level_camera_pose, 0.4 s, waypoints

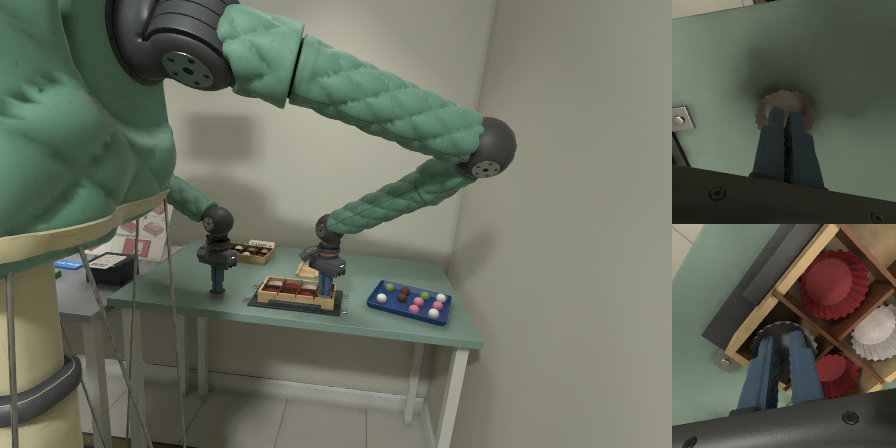R 8 496 1035, 0 100 0, -75 0 66, 11. L -326 506 1043, -1 100 -1, -90 0 44, 3. Base. Camera 541, 2 26 97, 100 -9 0
R502624509500600500425500566011 L419626511499600499410500544003 B500500500

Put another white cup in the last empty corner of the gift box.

R502628509500600499424501565013 L418631511499600500410499544007 B500500499
